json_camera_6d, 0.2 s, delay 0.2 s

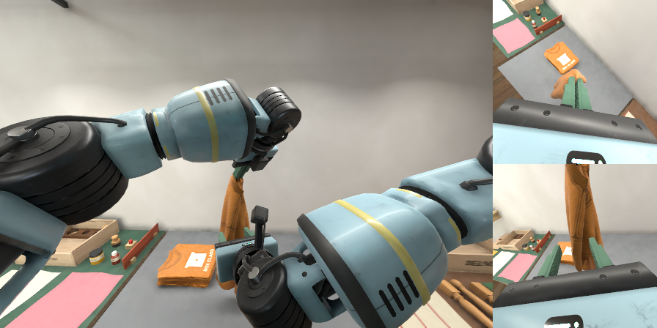R -28 174 400, -29 3 96, 95 -7 30, 53. L -21 27 459, -38 59 71, 82 -15 55, 3. Base. Head 3 14. Camera 674, 0 -97 -24
{"right": {"position": [-0.028, 0.174, 0.400], "rotation": [-0.076, -0.997, 0.009, 0.953, -0.070, 0.296], "gripper": 0.053}, "left": {"position": [-0.021, 0.027, 0.459], "rotation": [-0.433, -0.791, 0.432, 0.819, -0.146, 0.555], "gripper": 0.003}, "base": [0.000, 0.000, 0.000], "head": [0.054, 0.244]}

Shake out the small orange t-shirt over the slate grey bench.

{"right": {"position": [-0.040, 0.173, 0.443], "rotation": [-0.076, -0.997, 0.009, 0.952, -0.070, 0.297], "gripper": 0.050}, "left": {"position": [-0.021, 0.026, 0.459], "rotation": [-0.433, -0.791, 0.432, 0.819, -0.146, 0.555], "gripper": 0.005}, "base": [0.000, 0.000, 0.000], "head": [0.053, 0.247]}
